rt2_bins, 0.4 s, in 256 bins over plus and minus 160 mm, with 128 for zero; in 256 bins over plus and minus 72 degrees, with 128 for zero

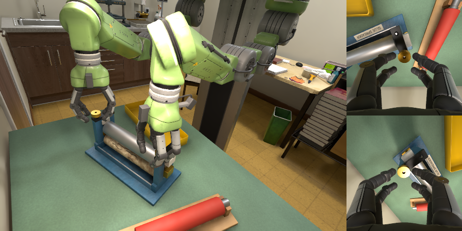R 696 -110 1020, 4 6 -100, -80 60 0, 34, tips 19 -25 146, 18 25 146, -18 24 146, -18 -25 147. L 700 121 1018, 6 -2 -100, 35 94 0, 34, tips 18 25 147, 18 -26 147, -18 -25 147, -18 24 146. Base. Camera 955 312 1336, -72 -43 -54, -57 81 11

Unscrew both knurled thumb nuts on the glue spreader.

0 132 118 128 128 128 43 187 128 128 128 128 128 128 128 128 128 128 128 128 119 121 128 128 128 43 186 128 128 128 128 128 128 128 128 128 128 128 128 128 128 128
